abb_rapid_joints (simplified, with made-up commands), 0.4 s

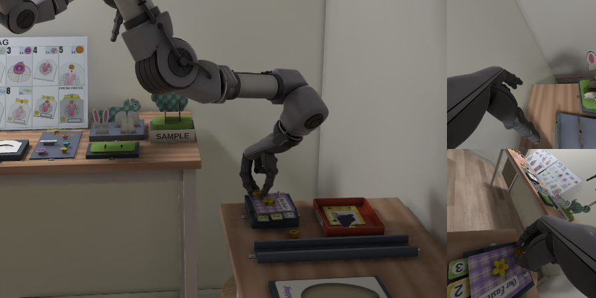R joints 11 19 69 54 -91 -107, 385 -333 51, 0 -1 -100, -14 99 -1, 15, tips 15 34 124, 22 66 125, 5 63 125, -11 40 66, -27 38 59. L joints 23 23 88 24 -74 -1, 593 424 282, 0 0 -100, -100 0 0, 96, tips 15 12 123, 26 -105 124, 5 -106 125, -16 -106 122, -40 -102 103. Torso joints 731. Base. Camera -656 -1325 609, 65 69 -31, 73 -68 0
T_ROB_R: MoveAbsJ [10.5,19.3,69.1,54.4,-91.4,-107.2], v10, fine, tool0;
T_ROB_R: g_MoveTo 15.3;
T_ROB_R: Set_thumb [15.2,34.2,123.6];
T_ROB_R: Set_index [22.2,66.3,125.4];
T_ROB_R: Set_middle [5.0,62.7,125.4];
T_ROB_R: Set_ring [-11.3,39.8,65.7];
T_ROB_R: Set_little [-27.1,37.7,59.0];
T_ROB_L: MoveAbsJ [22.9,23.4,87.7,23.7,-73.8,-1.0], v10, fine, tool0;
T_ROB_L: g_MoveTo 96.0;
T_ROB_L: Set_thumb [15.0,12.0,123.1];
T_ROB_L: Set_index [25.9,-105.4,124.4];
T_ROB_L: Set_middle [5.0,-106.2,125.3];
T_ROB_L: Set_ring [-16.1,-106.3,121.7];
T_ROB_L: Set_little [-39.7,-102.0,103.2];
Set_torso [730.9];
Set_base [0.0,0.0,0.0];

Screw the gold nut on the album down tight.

T_ROB_R: MoveAbsJ [-6.7,21.9,87.9,54.2,-60.2,-61.5], v200, fine, tool0;
T_ROB_R: g_MoveTo 0.0;
T_ROB_R: Set_thumb [16.1,45.4,119.6];
T_ROB_R: Set_index [21.3,60.2,123.6];
T_ROB_R: Set_middle [5.0,55.0,122.2];
T_ROB_R: Set_ring [-11.3,39.8,60.4];
T_ROB_R: Set_little [-27.1,37.7,54.5];
Set_base [0.1,-0.1,0.0];
